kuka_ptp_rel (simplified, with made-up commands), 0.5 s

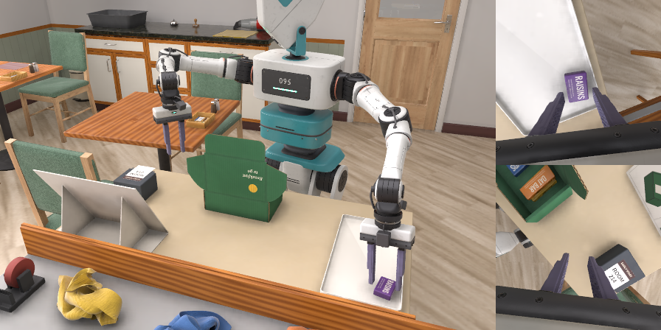R joints 107 52 -102 99 100 -90 -12, 471 -274 181, 0 0 -100, 84 -54 0, 40. L joints 88 45 -112 36 -78 66 -8, 601 555 42, 14 14 -98, -2 99 13, 59. Torso joints 338. Base. Camera 1542 728 845, -75 -48 -45, -54 84 -1

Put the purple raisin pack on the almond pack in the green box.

R: PTP_REL {A1 -0.01, A2 -0.07, A3 0.00, A4 -0.07, A5 0.01, A6 -0.01, A7 0.00}
L: PTP_REL {A1 -2.65, A2 -2.06, A3 0.75, A4 -4.09, A5 1.11, A6 -0.93, A7 -1.59}
L: GRIP(41.2)
